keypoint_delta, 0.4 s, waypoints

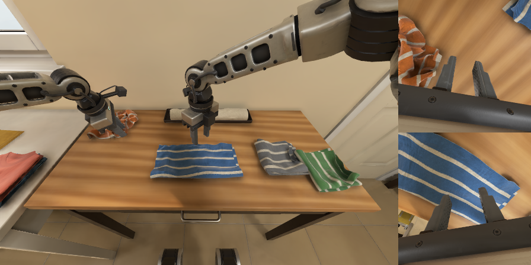R 6 357 327, 1 100 -5, 71 3 70, 46. L -286 363 367, 12 97 23, 41 16 -90, 29. Base. Head 0 46. Camera 1259, 0 72 70, 100 0 0

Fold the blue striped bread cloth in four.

R459503485484501518515498492 L442509468521485555490483531
